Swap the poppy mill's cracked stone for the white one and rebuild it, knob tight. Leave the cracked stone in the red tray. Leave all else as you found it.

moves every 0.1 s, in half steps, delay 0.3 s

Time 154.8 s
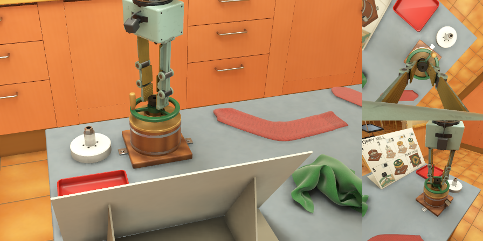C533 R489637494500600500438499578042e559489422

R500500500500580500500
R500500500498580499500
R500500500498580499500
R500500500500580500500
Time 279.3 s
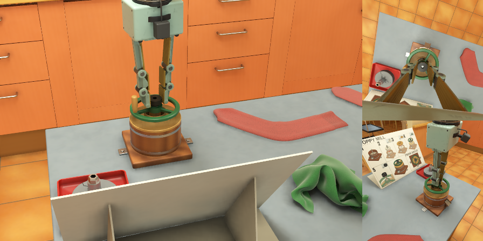C533 R489637494500600500595500530033e558489423

R500500500500580500500
R500500500500580500500
R500500500500580500500
R500500500500580500500
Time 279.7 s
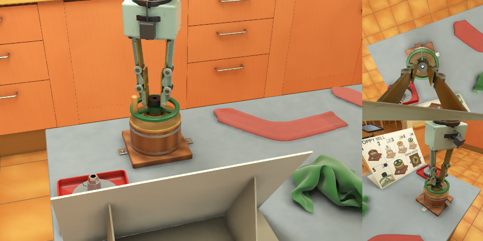C533 R489637494500600500595500470033e558489422

R500500500500578500500
R500500500500580500500
R500500500500580500500
R500500500500580500500
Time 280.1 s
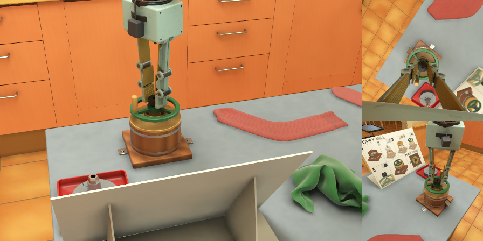C533 R489637494500600500561500421033e558489422

R500500500500580500500
R500500500500580500500
R500500500500580500500
R500500500500574500500
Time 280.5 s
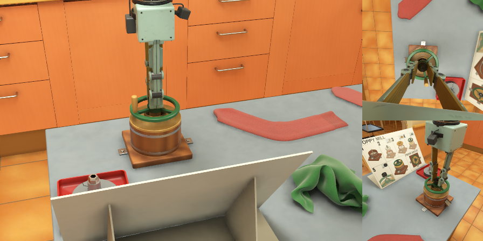C533 R489637494500600500505500400033e558489423

R500500500500546500500
hold
hold
hold
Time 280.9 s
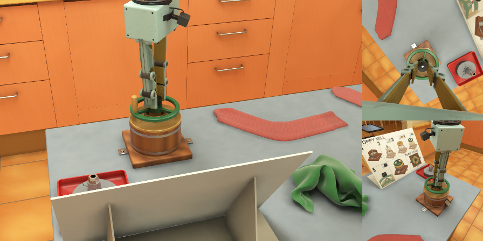C533 R489637494500600500451500413033e558489423

R500500500500500500510
R500500500499500502509
hold
R500498500500500500500
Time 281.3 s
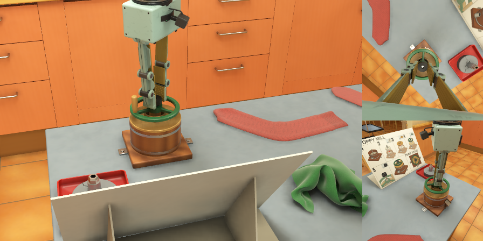C533 R489637494500600500449500414033e558489423

R500500500500482500500
R500500500500450500500
R500500500500426500500
R498500499500420500500
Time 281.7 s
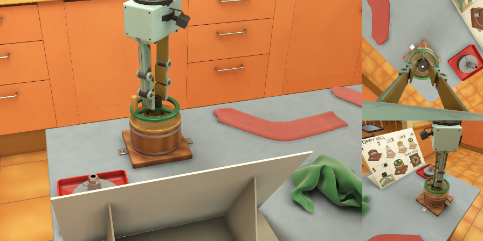C533 R489637494500600500450499413043e559489423

R500500500500420500500
R500500500500420500500
R500500500500420500500
R500500500500420500500
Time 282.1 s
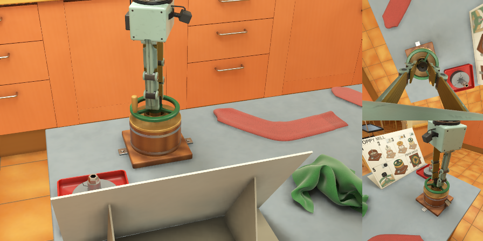C533 R489637494500600499501499400043e559489423

R500500500500420500500
R500500500500420500500
R500500500500420500500
R500500500499422502500
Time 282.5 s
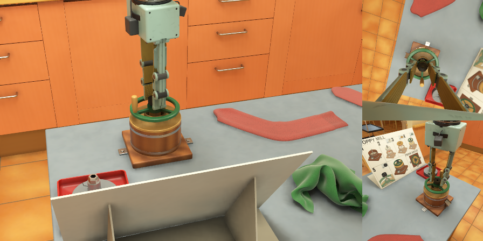C533 R489637494500600499559499419043e558489423

R500500500499422502500
R502500501500420500500
R500500500500420500500
R500500500500420500500
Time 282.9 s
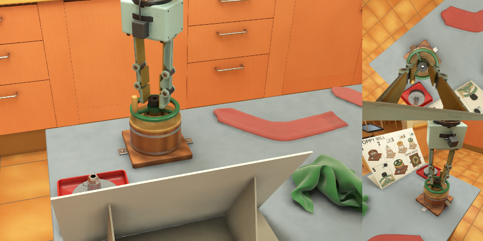C533 R489637494500600499594500467043e559489423

R500500500502420501500
R500500500502420501500
R500500500500422500500
R500500500500422500500
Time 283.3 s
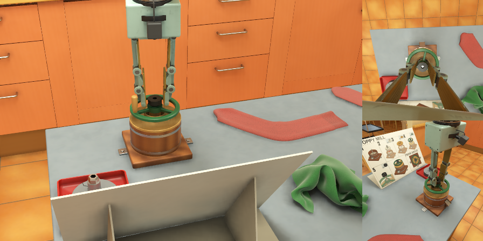C533 R489637494500600499596500527043e559489423

R500500500500420500500
R500498500500420500500
R500502500500420500500
R500502500500422500500
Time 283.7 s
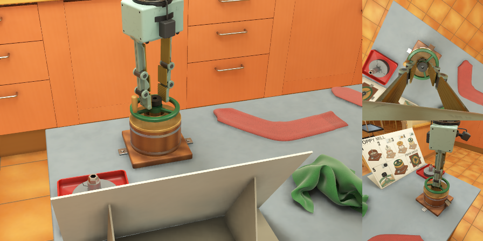C533 R489637494500600500563500577043e559489423

R500500500500422500500
R500500500500420500500
R500500500500420500500
R500500500500420500500
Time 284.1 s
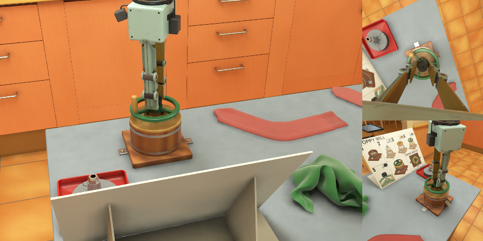C533 R489637494500600500508500600043e559489423

R500500500500420500500
R500500500500420500500
R500500500500422500500
R500500500499422502500
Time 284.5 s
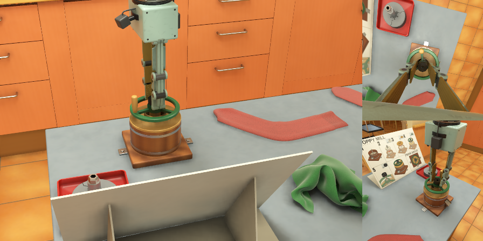C533 R489637494500600499449501586043e558489423

R500500500499420502500
R500500500500438500479
R500500500500470500500
hold
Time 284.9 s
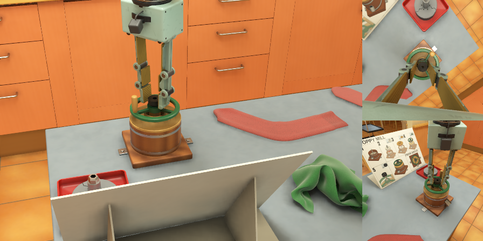C533 R489637494500600499409500542043e559489423

hold
hold
hold
hold
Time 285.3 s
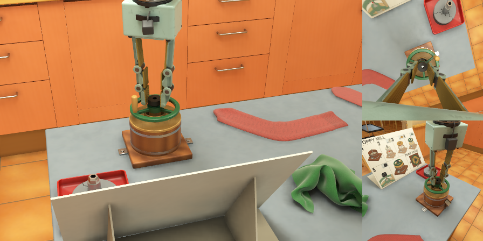C533 R489637494500600499402500522034e559489423

hold
R500500500500534500500
R500500500500568500500
R500500500500580500500
R500500500501578498500
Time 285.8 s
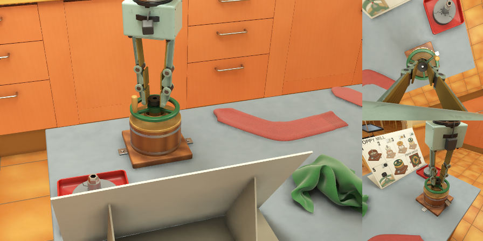C533 R489637494500600499405500532034e559489423

R500500500501578498500
R500500500500580500500
R500500500499580502500
R500500500500580500500
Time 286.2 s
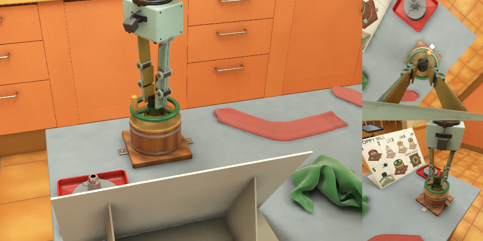C533 R489637494500600500440500580034e558489422

R500500500500580500500
R500500500500580500500
R500500500500580500500
R500500500498578499500
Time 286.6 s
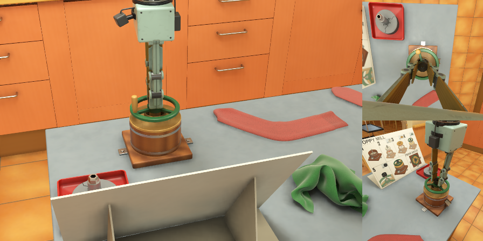C533 R489637494500600500496500600034e559489423

R500500500500578500500
R500500500500580500500
R500500500500580500500
R500500500500580500500
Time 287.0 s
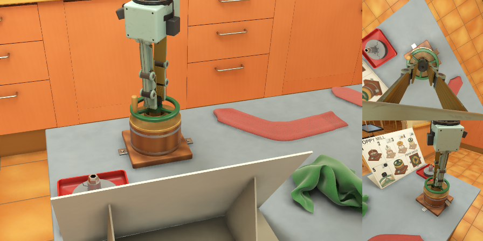C533 R489637494500600500554500584034e558489423

R500500500500578500500
R500500500498578499500
R500500500500580500500
R500500500500576500500
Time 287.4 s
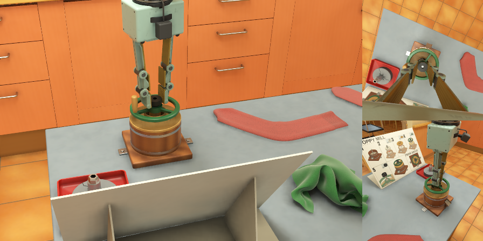C533 R489637494500600500592500538034e559489423

R500500500500560500500
R500500500500546500500
R500500500500540500500
R500500500500540500500
